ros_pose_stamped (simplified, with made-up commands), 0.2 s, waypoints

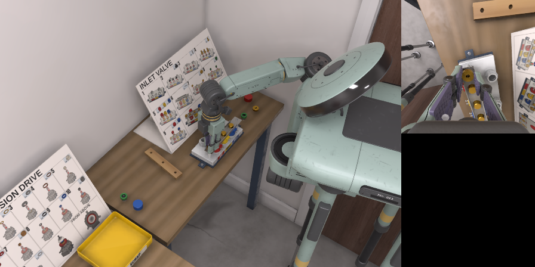R 517 -101 862, 0 0 -100, 87 -50 0, 22. Base. Camera 175 967 2178, 22 -63 -75, -94 -35 2
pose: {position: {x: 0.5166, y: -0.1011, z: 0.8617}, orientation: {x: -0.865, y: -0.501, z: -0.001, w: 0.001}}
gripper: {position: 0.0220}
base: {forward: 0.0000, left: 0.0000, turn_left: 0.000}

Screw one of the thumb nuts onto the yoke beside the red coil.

pose: {position: {x: 0.5160, y: -0.1007, z: 0.8620}, orientation: {x: -0.864, y: -0.503, z: -0.001, w: 0.001}}
gripper: {position: 0.0312}
base: {forward: 0.0002, left: 0.0003, turn_left: 0.000}
